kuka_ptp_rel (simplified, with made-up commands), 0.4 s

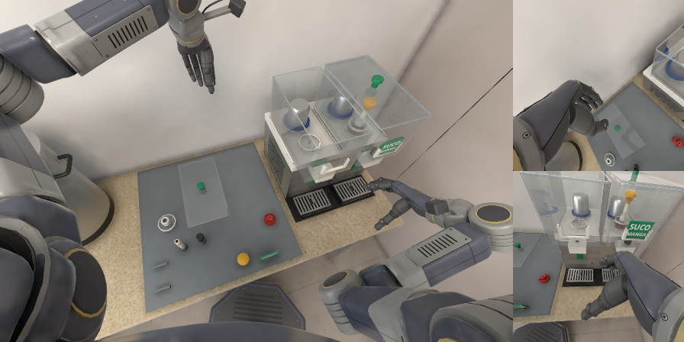R joints -15 14 70 107 35 -109 -35, 384 -290 255, -3 50 -87, 100 6 0, 96, tips 15 -12 123, 21 106 124, 4 106 125, -13 107 122, -28 104 102. L joints 34 99 -84 73 79 -84 57, 598 177 451, -22 -10 -97, -93 -27 24, 31, tips 15 -24 124, 21 -70 126, 4 -69 125, -12 -69 122, -27 -72 109. Torso joints 758. Base. Head 6 57. Camera 104 6 820, 54 5 -84, 10 -100 0

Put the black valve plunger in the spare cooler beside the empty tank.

R: PTP_REL {A1 0.19, A2 0.12, A3 -0.05, A4 -0.13, A5 -0.09, A6 -0.08, A7 -0.14}
L: PTP_REL {A1 -0.12, A2 0.02, A3 -0.03, A4 -0.06, A5 -0.02, A6 -0.03, A7 0.05}
L: GRIP(69.3)
L: SET_thumb({thumb_x -0.1, thumb_y 34.3, thumb_z -2.1})
L: SET_index({index_x -6.1, index_y -33.9, index_z -2.9})
L: SET_middle({middle_x 1.7, middle_y 24.0, middle_z -48.8})
L: SET_ring({ring_x 2.4, ring_y 30.3, ring_z -53.6})
L: SET_little({little_x 6.8, little_y 34.6, little_z -42.1})
